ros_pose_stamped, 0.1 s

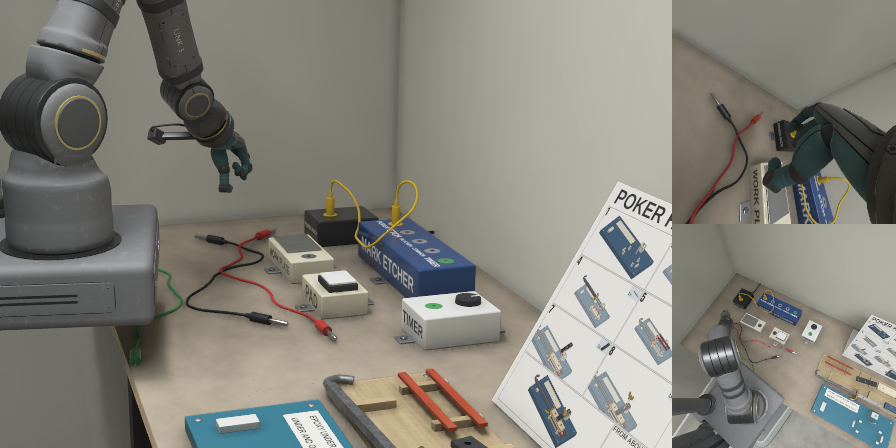R 298 380 122, 20 5 -98, 47 87 14, 28, tips 13 11 91, 13 67 91, 5 37 62. Base. Camera 222 -1377 558, 13 95 -27, 99 -13 1
pose: {position: {x: 0.2980, y: 0.3796, z: 0.1222}, orientation: {x: 0.248, y: 0.963, z: 0.052, w: 0.091}}
gripper: {position: 0.0279}
thumb: {thumb_x: 0.0128, thumb_y: 0.0114, thumb_z: 0.0906}
index: {index_x: 0.0132, index_y: 0.0672, index_z: 0.0910}
middle: {middle_x: 0.0052, middle_y: 0.0366, middle_z: 0.0620}
base: {forward: 0.0000, left: 0.0000, turn_left: 0.000}

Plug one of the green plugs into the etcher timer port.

pose: {position: {x: 0.2319, y: 0.3824, z: 0.1035}, orientation: {x: 0.354, y: 0.931, z: 0.090, w: -0.002}}
gripper: {position: 0.0278}
thumb: {thumb_x: 0.0122, thumb_y: 0.0115, thumb_z: 0.0909}
middle: {middle_x: 0.0052, middle_y: 0.0364, middle_z: 0.0615}
base: {forward: 0.0002, left: -0.0002, turn_left: 0.000}
